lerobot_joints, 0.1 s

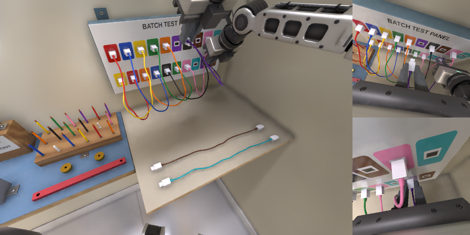R joints 103 18 -102 65 94 -49 17, 656 -31 170, 54 35 -77, 54 -84 0, 15. L joints 133 3 -113 80 -81 91 -78, 509 42 292, 50 36 -79, 59 -81 0, 15. Torso joints 371. Base. Head 9 46. Camera 116 11 396, 69 11 -71, 15 -99 0
{"right_j1.pos": 102.7, "right_j2.pos": 17.9, "right_j3.pos": -102.1, "right_j4.pos": 65.4, "right_j5.pos": 93.7, "right_j6.pos": -49.3, "right_j7.pos": 17.2, "right_grip.pos": 13, "left_j1.pos": 133.3, "left_j2.pos": 3.4, "left_j3.pos": -112.6, "left_j4.pos": 79.7, "left_j5.pos": -81.0, "left_j6.pos": 91.2, "left_j7.pos": -77.5, "left_grip.pos": 13, "t1.pos": 371.2, "forward.pos": 0.0, "left.pos": 0.0, "turn_left.pos": 0.0, "pan.pos": 8.8, "tilt.pos": 45.6}

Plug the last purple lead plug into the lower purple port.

{"right_j1.pos": 101.7, "right_j2.pos": 16.3, "right_j3.pos": -101.6, "right_j4.pos": 62.5, "right_j5.pos": 93.6, "right_j6.pos": -47.6, "right_j7.pos": 15.6, "right_grip.pos": 0, "left_j1.pos": 132.9, "left_j2.pos": 3.8, "left_j3.pos": -112.8, "left_j4.pos": 79.3, "left_j5.pos": -81.1, "left_j6.pos": 91.0, "left_j7.pos": -78.1, "left_grip.pos": 0, "t1.pos": 371.1, "forward.pos": 0.2, "left.pos": 0.1, "turn_left.pos": 0.0, "pan.pos": 8.6, "tilt.pos": 45.5}
